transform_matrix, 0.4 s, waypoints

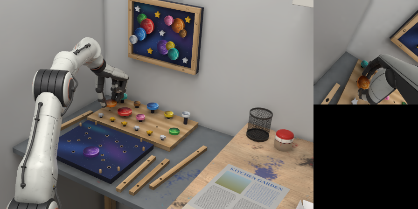R 778 326 78, 0 -1 -100, 100 -9 0, 46, tips 22 33 176, 33 100 178, 9 101 178, -14 60 80, -31 59 72. Base. Camera -470 -688 886, 75 47 -46, 55 -84 3
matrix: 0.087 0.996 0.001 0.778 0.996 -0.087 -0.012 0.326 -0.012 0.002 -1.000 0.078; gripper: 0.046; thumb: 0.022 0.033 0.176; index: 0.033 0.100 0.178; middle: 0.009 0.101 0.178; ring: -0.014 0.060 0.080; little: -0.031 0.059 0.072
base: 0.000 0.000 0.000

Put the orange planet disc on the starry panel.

matrix: -0.354 0.935 -0.011 0.676 0.935 0.354 -0.003 0.216 0.001 -0.011 -1.000 0.097; gripper: 0.031; thumb: 0.022 0.044 0.174; index: 0.033 0.094 0.177; middle: 0.009 0.095 0.176; ring: -0.014 0.060 0.079; little: -0.030 0.059 0.072
